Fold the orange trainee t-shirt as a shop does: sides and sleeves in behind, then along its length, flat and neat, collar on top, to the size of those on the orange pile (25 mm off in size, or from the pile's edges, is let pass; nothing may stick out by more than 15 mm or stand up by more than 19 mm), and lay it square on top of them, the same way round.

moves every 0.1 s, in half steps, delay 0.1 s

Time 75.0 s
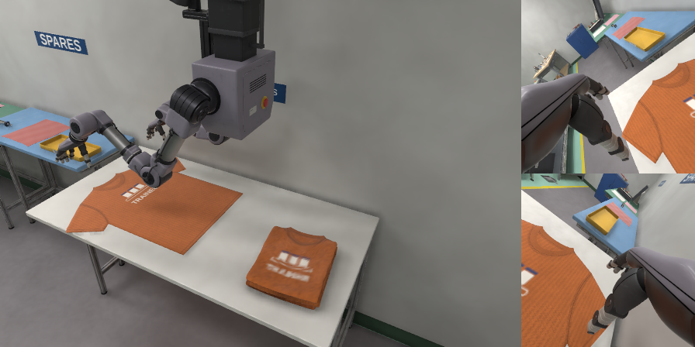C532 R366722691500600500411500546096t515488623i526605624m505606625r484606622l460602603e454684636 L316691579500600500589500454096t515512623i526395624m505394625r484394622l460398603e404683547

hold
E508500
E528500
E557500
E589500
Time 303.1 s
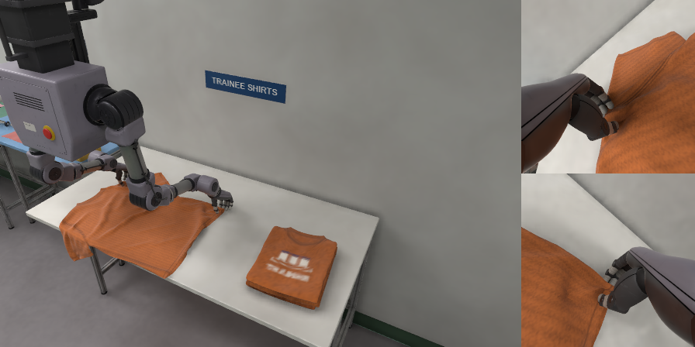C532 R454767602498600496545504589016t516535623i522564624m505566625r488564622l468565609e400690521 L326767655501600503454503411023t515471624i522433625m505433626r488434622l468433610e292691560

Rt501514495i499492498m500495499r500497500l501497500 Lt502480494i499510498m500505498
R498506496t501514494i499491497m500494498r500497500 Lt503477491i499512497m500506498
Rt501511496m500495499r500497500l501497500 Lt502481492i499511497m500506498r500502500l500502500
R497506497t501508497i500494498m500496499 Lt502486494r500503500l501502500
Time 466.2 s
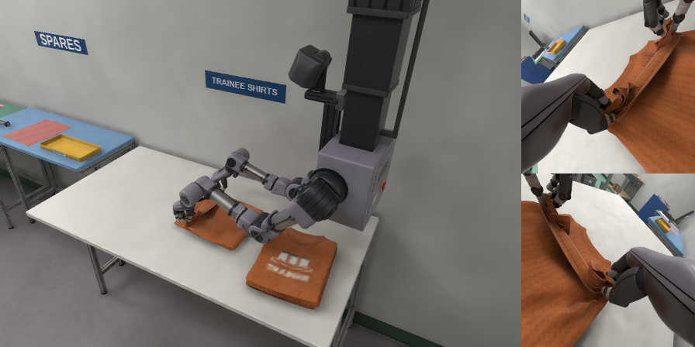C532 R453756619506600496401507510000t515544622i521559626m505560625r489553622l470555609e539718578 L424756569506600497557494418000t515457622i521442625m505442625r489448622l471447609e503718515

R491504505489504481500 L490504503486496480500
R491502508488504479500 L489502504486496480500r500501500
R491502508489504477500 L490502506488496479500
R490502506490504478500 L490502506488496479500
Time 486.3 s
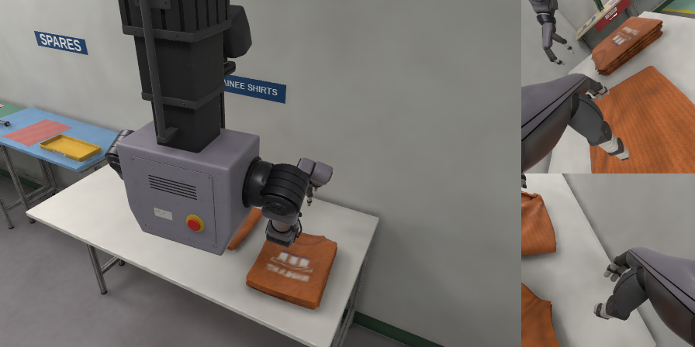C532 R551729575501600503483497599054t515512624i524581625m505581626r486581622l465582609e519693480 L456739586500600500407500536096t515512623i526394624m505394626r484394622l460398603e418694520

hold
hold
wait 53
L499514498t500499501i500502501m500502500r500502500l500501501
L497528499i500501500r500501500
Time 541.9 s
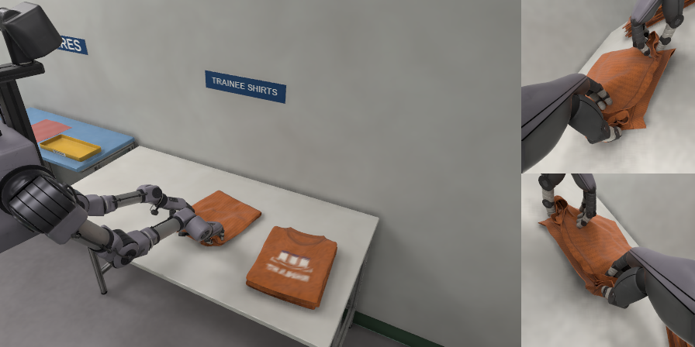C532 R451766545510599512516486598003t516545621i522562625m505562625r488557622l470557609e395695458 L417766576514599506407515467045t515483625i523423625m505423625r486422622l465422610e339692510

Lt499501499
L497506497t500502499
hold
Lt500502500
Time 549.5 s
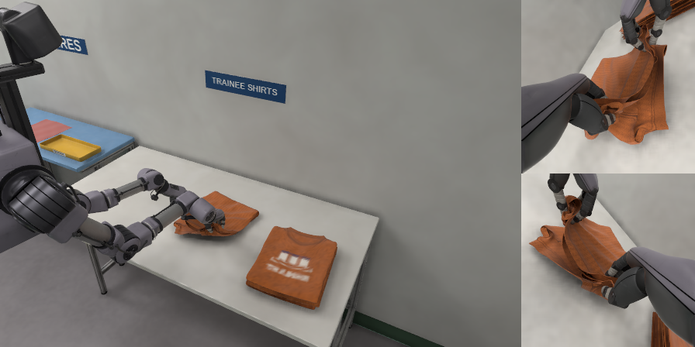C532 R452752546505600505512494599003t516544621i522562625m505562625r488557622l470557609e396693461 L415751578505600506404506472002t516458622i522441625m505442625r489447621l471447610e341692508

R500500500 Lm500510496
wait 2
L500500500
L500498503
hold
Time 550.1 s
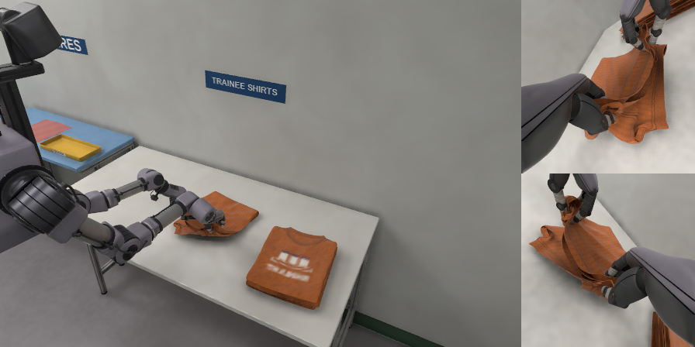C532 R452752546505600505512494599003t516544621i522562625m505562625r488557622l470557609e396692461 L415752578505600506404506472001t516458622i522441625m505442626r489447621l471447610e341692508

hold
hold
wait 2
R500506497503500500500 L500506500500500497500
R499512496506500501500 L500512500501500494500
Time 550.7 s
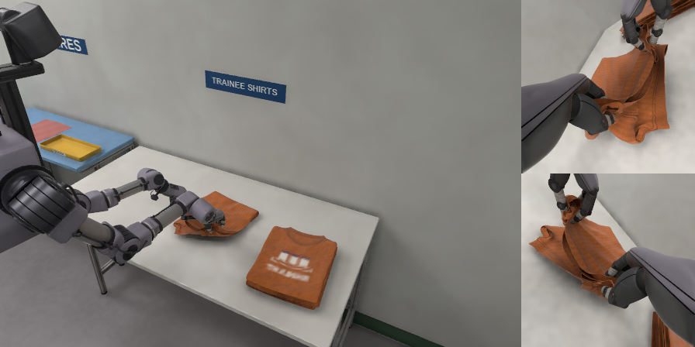C532 R452752546505600506512494599003t516544621i522562625m505562625r488557622l470557609e396693460 L415751578505600506404506472001t516458622i522441625m505442626r489447621l471447610e340692508

R499518493508500501500 L497518500501498492500
R498520494511500501500 L497518500501498489500
R498524491513500500500 L498520501501500489500
R498526491514502501500 L498522501501500486500
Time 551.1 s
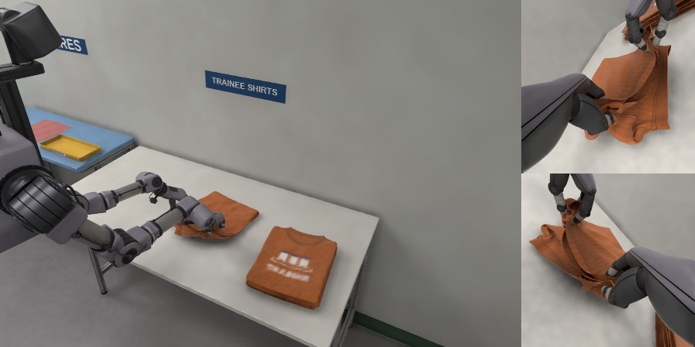C532 R451756545505599512512487598003t516545621i522562625m505562625r488557622l470557609e395695457 L415755578512599507405513471001t516458622i522441625m505442626r489447621l471447610e338693508

R498526491514502501500r500499500 L497524503501498486500l500501500
R498526491514500501500 L497524503503498487500
R499524493513500500500 L498520501503498487500
R499522493513502500500 L498520501501498489500
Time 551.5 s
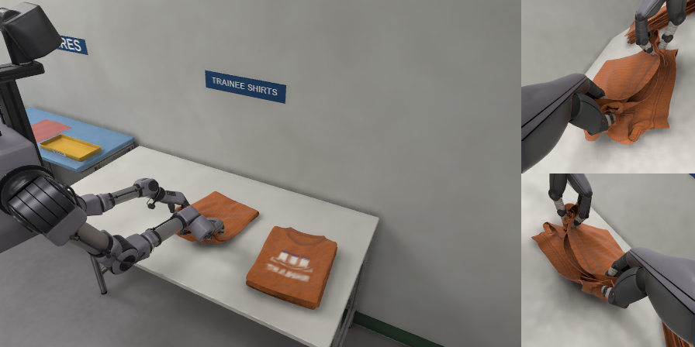C532 R451761544504597523513477596003t516545621i522562625m505562625r488557622l470557609e396697452 L415760579521597508407523470001t516458622i522441626m505442626r489447621l471447610e335695509

R498518494511502501500 L498516501501500492500
R499514496t502518492i499484495 L497512503501500492500
R500508497503500500500t502515493i499486495m500492497 Lt502483493i499514495m500507497r500500499l500498500
R499502498t501514494i499486495 L500502500t500497499i499506498m500502498r500496500l499496500
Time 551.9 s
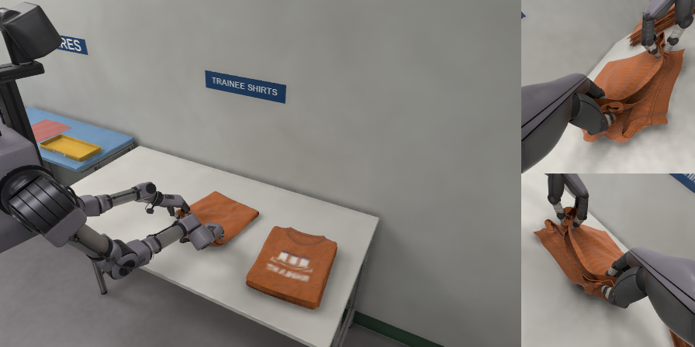C532 R451764543504596529514471595003t516545621i522562626m505562625r488557622l470557609e396698450 L415763579528596509409529470001t516458622i522441626m505442626r489447621l471447610e333695510

R500498497t501508497i499490497m500494498r500501500l500501500 L500498500t499510502i500498499m500496499r499491501l498491500
Rt500497501i500495499m500497499r500503500l499503500 L499496498t499508502i500501499m500499499r500495501l499496500
R500496497t499486503i500502500m500503500r499508500l498508500 L496496498t499511502i500497500m500496500r499494501l499495499
R499496496t499488503i500499500m500500499r500504500l499504500 L496496498t499506501m500498500r500498500l499496500
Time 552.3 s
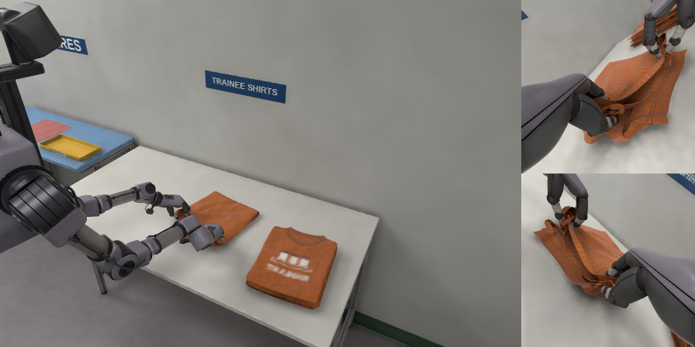C532 R451764543504596529514471595005t516542622i522562626m505561625r488559622l469559609e396699450 L415762579528596509409529470010t515465624i522440625m505440625r488440622l469441610e333696509

R498496494t499486502i500504500m500504500r500505500l499505500 L495496497t500506500i501494500m500495500r500495500l499494500
R499494493498500501500t500495501i500501500m500501500r500501500l500501500 L493496498500500503500t500501500i500498500m500499500r500499500l499497500
R498492491t500496500i500504500m500504501r500504500l499504500 L493496498t500503500i500496500m500496500r500496500l499495500
R499492493497500500500t500501500i500501500m500501500r500501500l500501500 L495492497t500501500i500498500m500498500l499497500
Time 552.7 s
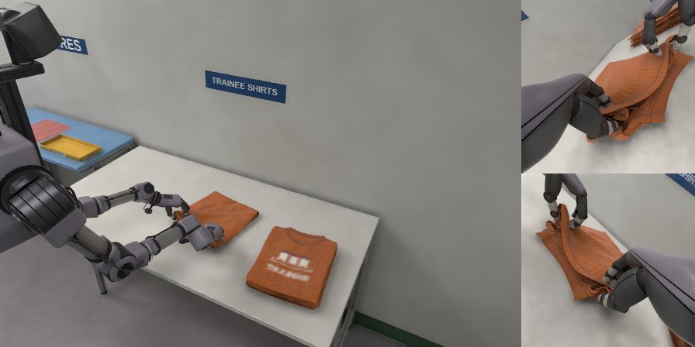C532 R450763541504596528514471595021t515528625i522564625m505564625r488564622l468565609e395699448 L413762579527596509409528470020t515471624i522436625m505436625r488436622l468436609e332697508

R498492494t500497500i500504500m500504500r500504500l499504500 L493490495t500505500i500495500m500495500r499494500l499495500
R496490493497500500500t500500499i500501500m500501500r500500499l500501500 L495488497500500503500t500501500i500499500m500499500r500498500l500499500
R498482494496500501500t500496500i500504500m500504500r500504500l499504500 L496484498498500504500t500504500i500496500m500496500r500496500l499496500
R500476497496500501500t500499500i500501500m500501500r500501500l500501500 L497478500497500505500t500501500i500499500m500499500r500499500l500499500
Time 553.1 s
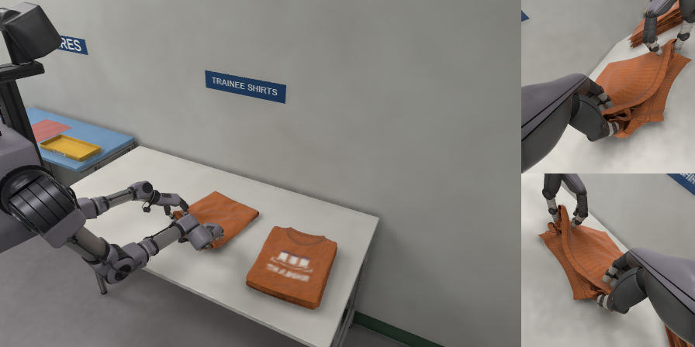C532 R450761540504596526514473595025t515527624i522567626m505567625r487567621l468568609e393700447 L412759578525596508409527470027t515474624i522432625m505432625r487431622l467431609e331697506

R500468500494500502500t500496500i500504500m500504500r500504500l499504500 L497472500498500507500t500505500i500495500m500495500r500496500l499495500
R502462499491500502500t500499500i500501500m500501500r500501500l500501500 L498464501498500507500t500502500i500499500m500499500r500499500l500499500
R506456501490500500500t500496500i500504500m500504500r500504500l499504500 L501462504496500508500t500505500i500496500m500496500r500496500l499496500
R507456502490500500500t500493500i501506500m500506500r499507500l499506500 L502460509498500510500t500507500i501494500m500494500r499494500l499494500
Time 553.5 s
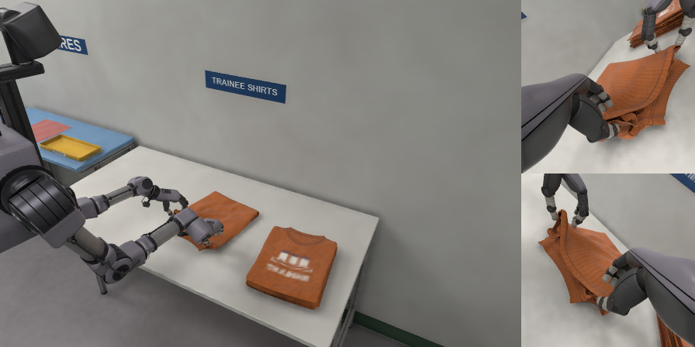C532 R450754539503598521514478597031t515524624i523570626m505570625r487570622l467571609e392700449 L411753578521598506407522469034t515477624i523429625m505429625r487429622l467428609e332697505

R508462504493500501500t500490500i501509500m500509500r499510500l498509500 L501464507498500510500t500510500i501490500m500490500r499491500l498492500
R507472502494500502500t500490500i501510500m500510500r499510500l498509500 L499472506t500509500i501491500m500491500r499491500l499493500
R503484500496500501500t500493500 L500484503498500504500l499495500
Li500498500
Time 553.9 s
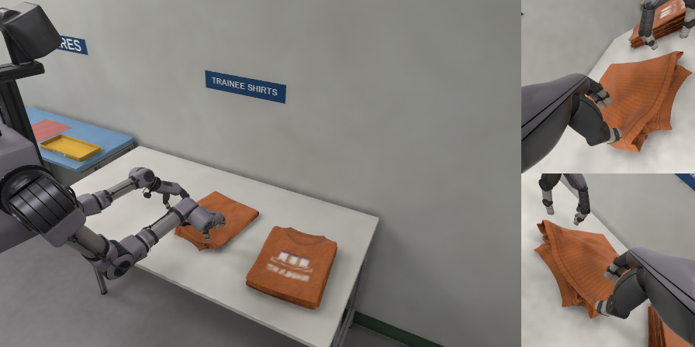C532 R452746539502599516514484598052t515514625i523580626m505580625r486581622l465581610e392698451 L411746579515599505406516469054t515487624i524419625m505419625r486419622l465419609e334696506

hold
hold
hold
hold
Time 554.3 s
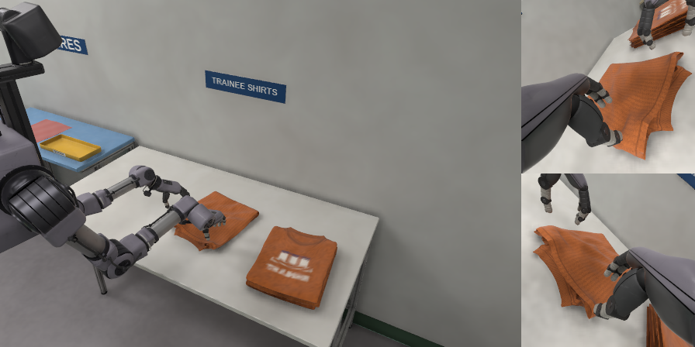C532 R452746539502599516514484598056t515512624i524582626m505582625r486583622l465582610e392698451 L411746579514599505406515469056t515489624i524418625m505418625r486417622l465418610e335696506

hold
R502510493510494500500t500503500m500499500r500498500l500499500 L486512493502506490500t501497500i500501500r500502500l500501500
R505520488520488499500t500502500i500499500m500498500 L473522486505510481500t501493500i500503500m500501500l500502500
R507526481523486499500t500505500m500499500r500498500l500498500 L465528480506512476500t500499500i500501500m500500501r500502500
R509524482523488499500t500508499i500496499m500498499r500498500 L469526482506514476500t500494499i500503500m500502500r500502500
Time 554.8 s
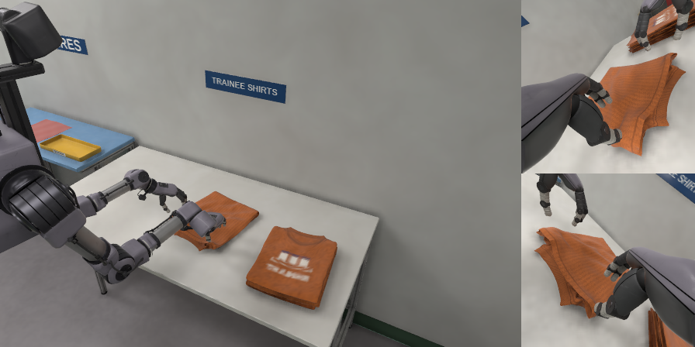C532 R452749537502596527507473596052t515514624i524582626m505581625r486581622l465581610e395700445 L407749577526596507407527475051t515485624i524420625m505418625r486419622l465419609e326700504

R510522487523488499500t500501500i500498500m500498500 L470526486505514475500t500501500i500501500m500503500l500501500
R507524486523488499500t500498500 L474528488504512476500
R504526489520492499500 L478532489503508482500
R504528492513498500500 L488530495503502487500
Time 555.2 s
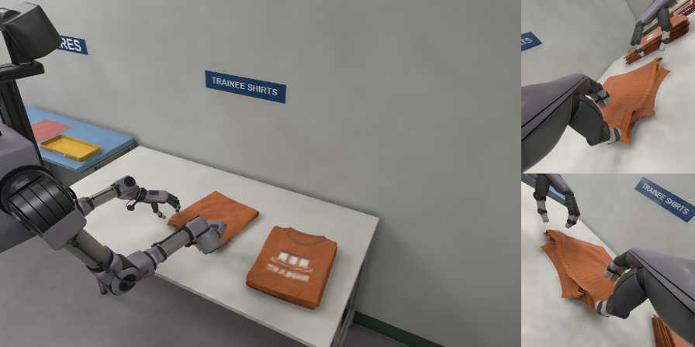C532 R454754535500591542500458591049t515515624i523580625m505579625r486579622l465580610e401702438 L402755574542591507411542484049t515485624i523421625m505421625r486420622l465420609e316703505

R502528496511500501500 L493530498501500489500
R500524497510500500500 L496528498500500490500
R502522499506500501500 L497524500501500494500
R502518499 L500518500
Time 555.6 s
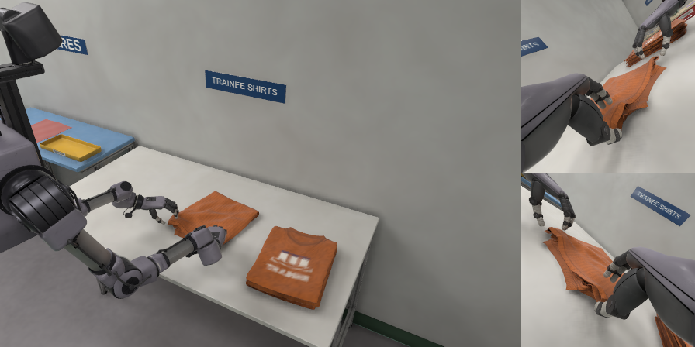C532 R454760535500588548500452588050t515515624i523580626m505579625r486579622l465580610e403702437 L401761573547588508414548485050t515485624i523421625m505421625r486420622l465420609e313703507

R501514502 L503512500
R500510503 L503510500
R498508504 L504508502
R499506506 L504506502
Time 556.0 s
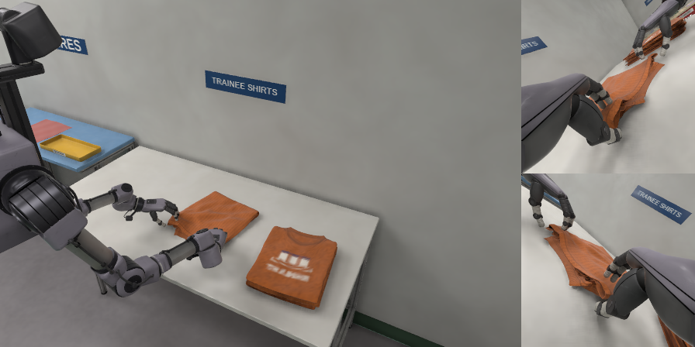C532 R454762535500588548500452588050t515515624i523580626m505579625r486579622l465580610e404701438 L402763574547588508414548485050t515485624i523421625m505421625r486420622l465420609e314703508

R499504506 L507502502
R501500507 L508502501
R499500508 L508502501
R499500508 L508502501
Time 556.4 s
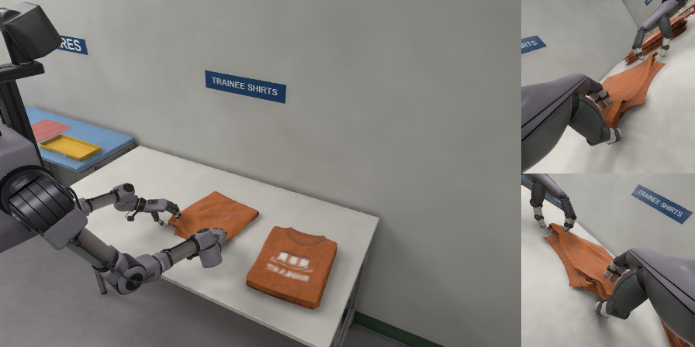C532 R454762537500588548500452588050t515515624i523580626m505579625r486579622l465580610e405700439 L404764574547588508414548485049t515485624i523421625m505421625r486420622l465420609e316702509

R499500508 L508500501t499501500
R502500509 L510500500
R502500509 L511500501
R500500510 L510500502
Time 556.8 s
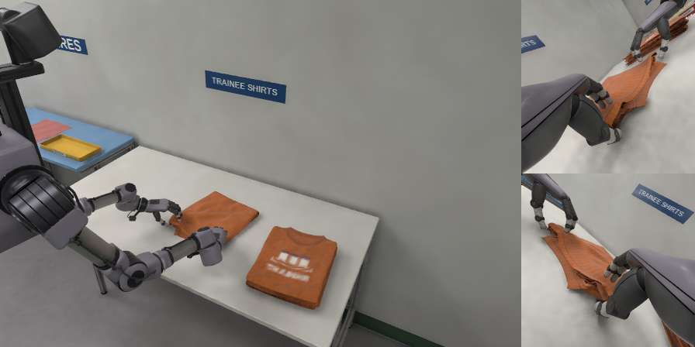C532 R454763539499588548500452588050t515515624i523580626m505579625r486579622l465580610e406700441 L406763574547588508414548485050t515485624i523421625m505421625r486420622l465420609e318701509

R499498511 L510500502t500501500
R499498508 L508502501
R499500506 L506502501
hold
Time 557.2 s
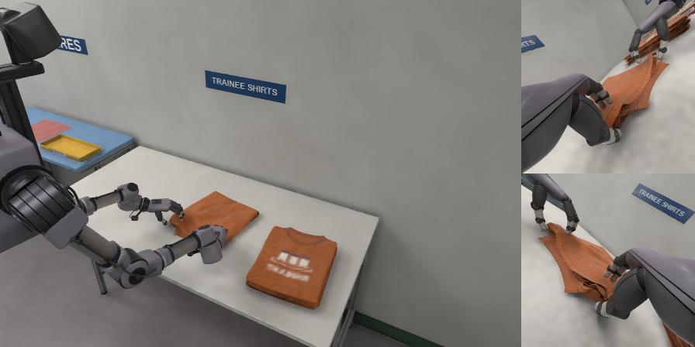C532 R454762541500588548500452588050t515515624i523580626m505579625r486579622l465580610e406699443 L407763575547588508414548485050t515485624i523421625m505421625r486420622l465420609e319701510

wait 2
R500500497r500497500l501498500 L500500500t501500500r500503500l501503500
R502500496502500499500t500506500i500497500m500498500r501494500l501494500 Lt501494500i500503500m500502500r501506500l501506500
Rt500501500i500498500r500499500l500500499 L499498498t501484498i499508499m500504499
Rt500504500i500495500m500496500r500498500l500498500 Lt502473494i499514498m500507499
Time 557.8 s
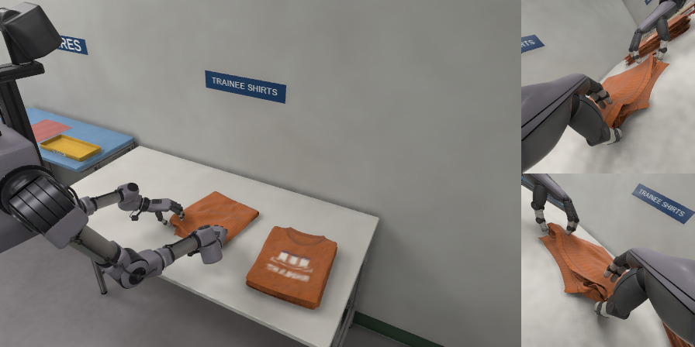C532 R454762540500587548500452587046t515517624i523578626m505578625r487576622l466577610e406699443 L407764575547588508414548485046t515483624i523422625m505422625r487424622l466424609e319701510

R500498500t501508499i500495499m500497499r500496500l501497500 Lt502472492i499516497m500509498r500504500l501503500
Rt501520496i499490498m500495499l501494500 Lt501484495i499510498m500508499r501506500l501505500
Rt500499500i500499500m500499500r500499500l500498500 Lt500499501i500504500r501507500l501507500
Rt499494501i500502501r500502500l500501500 Lt499508504i500499501m500503501r501507500l501507500
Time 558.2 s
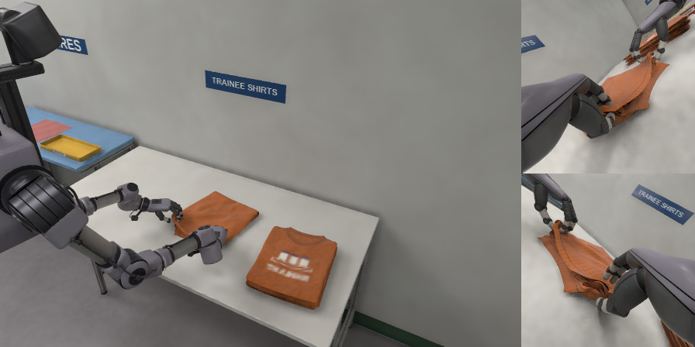C532 R454762540500587548500452587028t516530623i523570624m505574625r487572622l466573609e406699442 L407763575548588508414548485007t517456618i522437623m505431623r487430622l467429609e319701510

Rt499492502i500502501m500499501r500500499l500499500 Lt499508504m500501501r500504500l501504500
Rm500498500r500499500l500499500 Lt499511503i500496501m500499501r500499500l500499500
L498498501t499514503i501493502m500496501r499494500l499494500
Lt499513502i501492502m500495501r499493500l499494500
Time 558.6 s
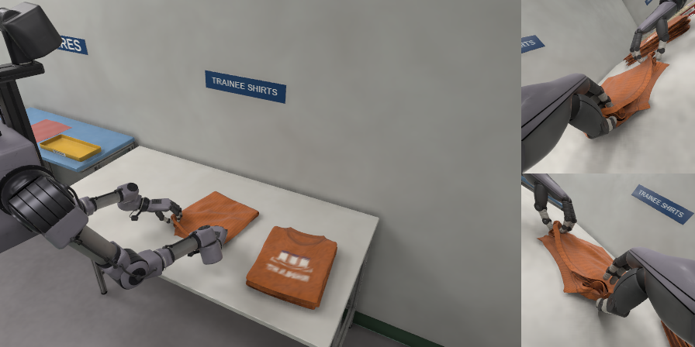C532 R454762540500587548500452587036t515522624i523572625m505573625r487573621l466573609e406699442 L407763575548588508414548485018t516467623i522435624m505432625r488434622l468433610e319701510

L500500500
Li500498500
Lt500502500l500499500
hold
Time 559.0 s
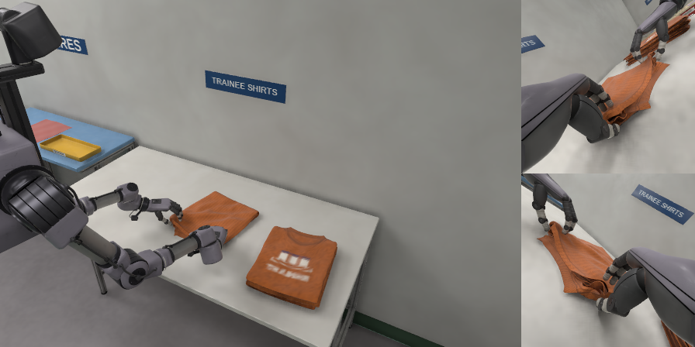C532 R454762540500587548500452587035t515522624i523572625m505572625r487572622l466573609e406699443 L407763575547588508414548485035t515478624i523428625m505428625r487428622l467428610e319701510

Rt500502500i500497500m500497500r500497500l501497500 Lt500499500i500501500r500503500l501503500
Rt501507499m500499500r500494500l501495500 Lt501493499i500504499m500502499r501506500l501506500
Rt500501500i500499500r500499500l500499500 Lt500499500i500502500m500502500r500502500l500501500
R499500498t500503500i500498500m500499500r500499500l500498500 Lt500496500i500503500r500502500l500501500
Rt501509498i500494499m500496499r500496500l501496500 Lt500490498i500506499m500503500r500503500l501503500
Rt500502500i500497500m500497500r500498500l500498500 L498498501t500499500i500502500m500502500r500502500l500502500
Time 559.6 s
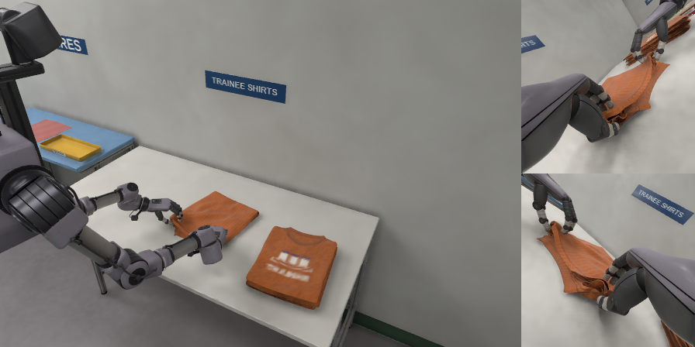C532 R454762540500587548500452587029t515526624i522569625m505570625r487569622l467570609e406699442 L407763575548588508414548485028t515474624i522432625m505430625r487432622l467431610e319701510

R500498500t500504499i500498500m500499500r500497500l501497500 Lt500498500i500502500r500502500l500502500
Rt501511497i500494498m500497499r500497500l501497500 Lt501493498i500504499m500503499r500504500l501503500
Rt500498500i500500501m500501500r500500499l500500499 Lt501487496i499507498m500504499l501504500
Rt500496502i500500501m500499501r500499500l500499500 Lt501485496i499508498m500505499r500504500
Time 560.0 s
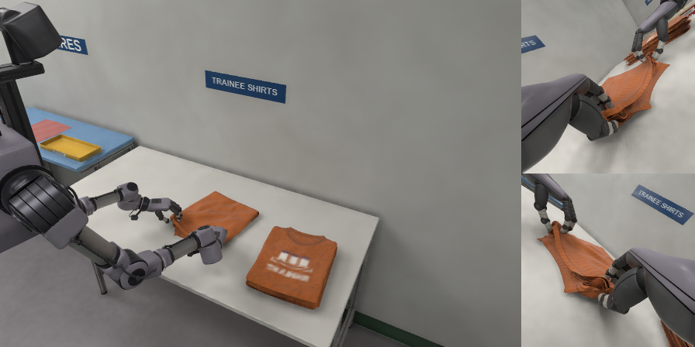C532 R454762540500587548500452587015t516535622i522563624m505567624r488565622l468565609e406699442 L407763575548588508414548485017t516467623i522437624m505433625r488436622l468435610e319701510

Rt499492502i500504501 Lt501484494i499509497m500506498l500502500
Rt500508498i500495498m500497499r500496500l501497500 L499500498t501488496m500505499r500502500l500502500
R502500499t502521494i499489497m500494498r500496500l501496500 Lt501493498i500506499r500502500l501503500
Rt500500501i500501500m500499500r500500499l500500501 Lt501497499i500504499m500502500r500502500
